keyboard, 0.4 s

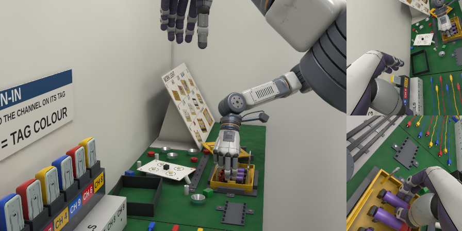R 186 502 1210, 0 100 0, -20 0 -98, 11, tips 15 33 124, 24 60 124, 6 60 125, -10 42 56, -22 42 51. L 37 59 778, 0 100 0, 22 0 -98, 96, tips 15 12 123, 21 -106 124, 4 -106 125, -13 -107 122, -28 -104 102. Base. Camera 538, 0 25 97, 100 -2 0

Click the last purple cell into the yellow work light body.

R> r6 s1 x11
